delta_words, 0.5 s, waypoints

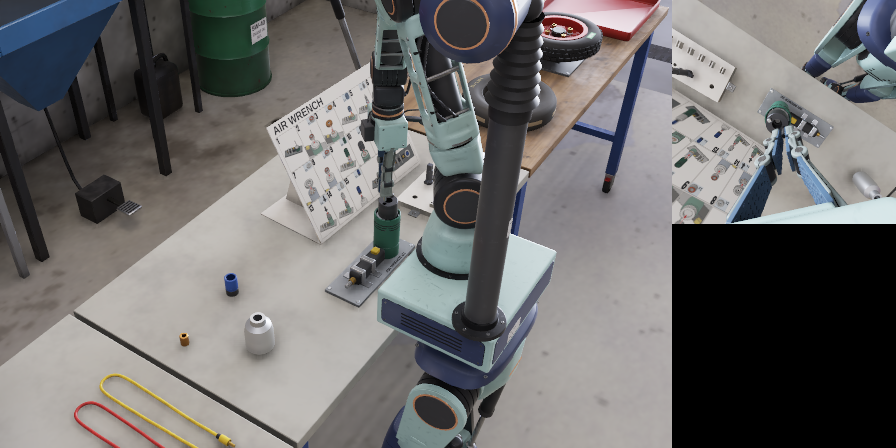R 95 1006 1366, 0 100 0, 22 0 -98, 6. Base. Camera 2029, -1 63 78, 100 1 0

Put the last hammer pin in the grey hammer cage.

R down 14 tipaway 0 close 6
